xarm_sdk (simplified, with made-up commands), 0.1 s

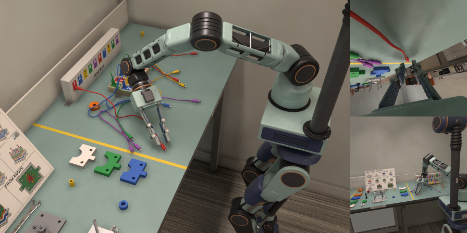R 409 289 967, -61 55 -58, -67 -74 0, 24. Base. Camera 27 1138 1928, 27 -69 -68, -93 -36 0
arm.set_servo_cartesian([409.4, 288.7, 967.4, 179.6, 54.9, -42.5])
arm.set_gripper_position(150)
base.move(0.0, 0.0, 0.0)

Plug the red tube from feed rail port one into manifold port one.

arm.set_servo_cartesian([409.4, 288.7, 953.4, 179.8, 54.7, -42.4])
arm.set_gripper_position(132)
base.move(0.1, 0.0, 0.0)
